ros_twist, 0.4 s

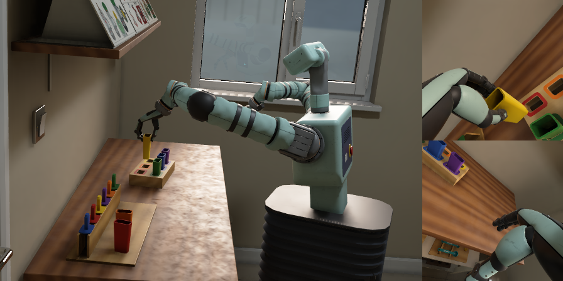R 407 -230 165, 0 0 -100, 100 0 0, 81, tips 13 -10 103, 18 89 104, 3 90 105. L 626 160 180, -1 0 -100, -94 -33 1, 20, tips 13 -24 104, 20 -56 105, 6 -56 105. Base. Camera -236 1847 691, 33 -91 -26, -93 -36 8

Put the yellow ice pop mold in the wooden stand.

right_twist: {linear: {x: 0.000, y: -0.001, z: 0.000}, angular: {x: 0.00, y: 0.00, z: 0.00}}
right_gripper: {position: 0.081}
right_thumb: {thumb_x: 0.000, thumb_y: 0.000, thumb_z: 0.000}
right_index: {index_x: 0.000, index_y: 0.000, index_z: 0.000}
right_middle: {middle_x: 0.000, middle_y: 0.000, middle_z: 0.000}
left_twist: {linear: {x: 0.090, y: -0.220, z: 0.025}, angular: {x: 0.02, y: 0.00, z: -0.16}}
left_gripper: {position: 0.006}
left_thumb: {thumb_x: 0.000, thumb_y: 0.000, thumb_z: 0.000}
left_index: {index_x: 0.000, index_y: 0.000, index_z: 0.000}
left_middle: {middle_x: 0.000, middle_y: 0.000, middle_z: 0.000}
cmd_vel: {linear: {x: 0.000, y: 0.000}, angular: {z: 0.000}}
